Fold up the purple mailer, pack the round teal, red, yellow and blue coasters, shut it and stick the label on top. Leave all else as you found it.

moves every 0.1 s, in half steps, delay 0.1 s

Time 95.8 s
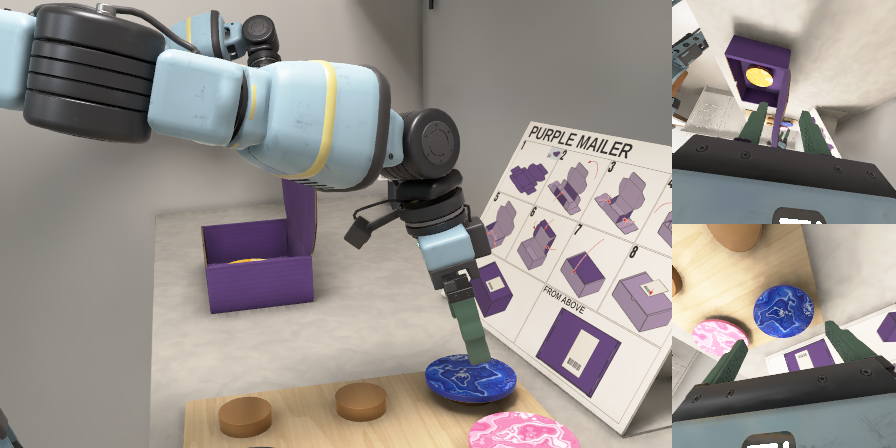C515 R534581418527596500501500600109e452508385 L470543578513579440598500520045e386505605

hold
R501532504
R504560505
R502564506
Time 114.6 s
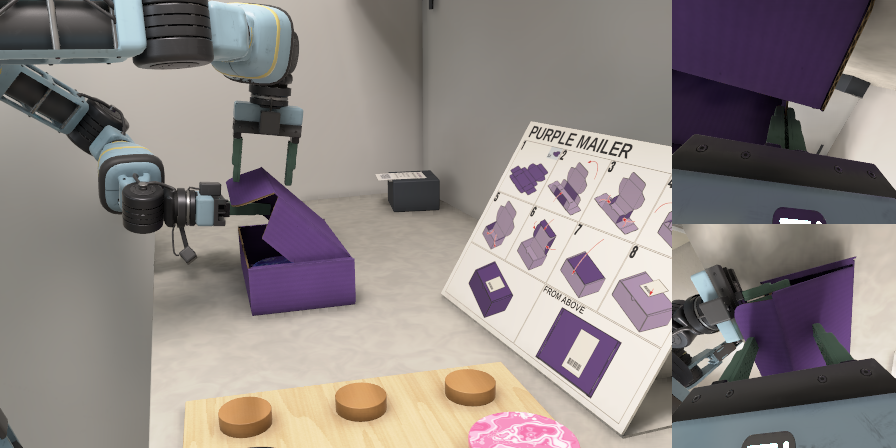C515 R468561532491600499598509519077e452496458 L468575546596512526473507596002e379540593

R520508503506500467503e509476486
R506500500501500491500
R492494497496500517500
R483490496494500528500
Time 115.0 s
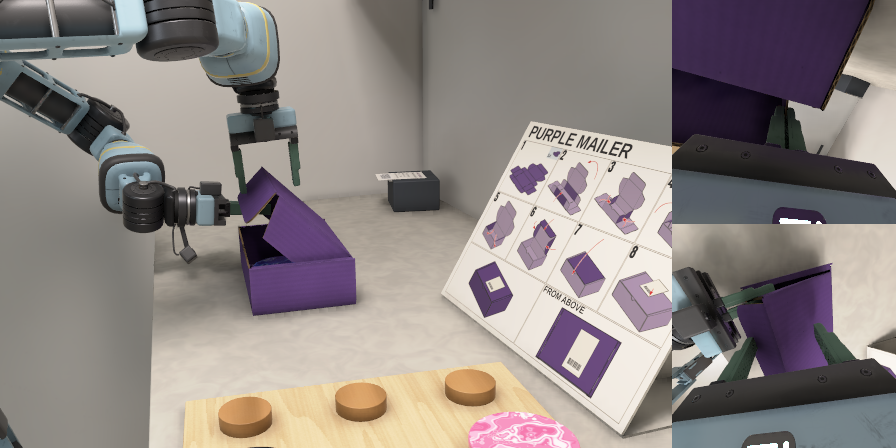C515 R469562532503600501598497519080e453494457 L468574546596512526473507596002e379541593

R483488496494500528500 L498500501500500500518
R488492498496500517500 L494498500504504500500
R496498500500500504503 L485498500507508501516
R498502501500500500503 L455496494505506502500
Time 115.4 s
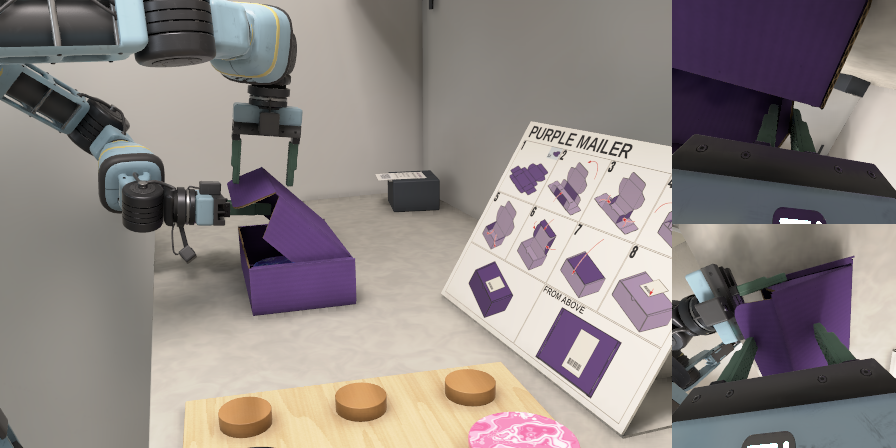C515 R467560531487599497597514519080e452496459 L467574546596512524475505597026e378540595

R500502500500500500500 L432492491503506503512e468496523
L450496509503512507500e468476539
L486502534500520517512
L503506546500522522500
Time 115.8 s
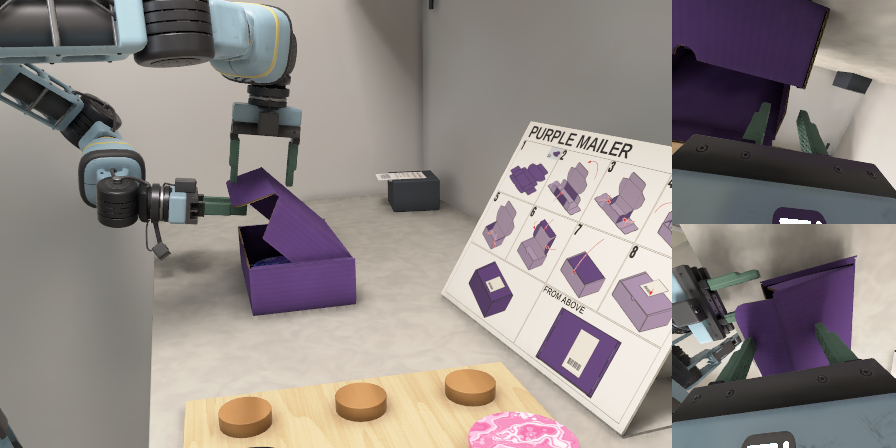C515 R466560531486599498597514519083e452496459 L457573547597516517483501598045e371535603

L507504545500522522509
L514506540499520520500
L527508535500516515500
L553512526500510511500e520476501
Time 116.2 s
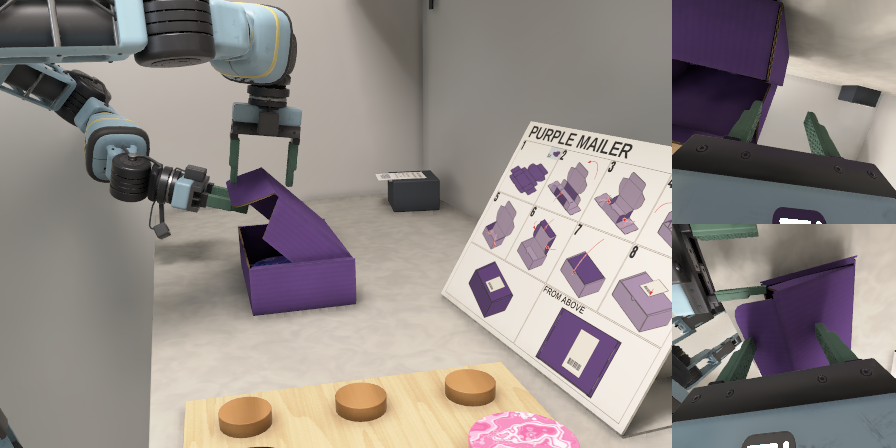C515 R466560531486599498597514519083e451496459 L459574556595531501498500600060e366524611

L572516519e542490485
L552520507
L518524501
L500522500
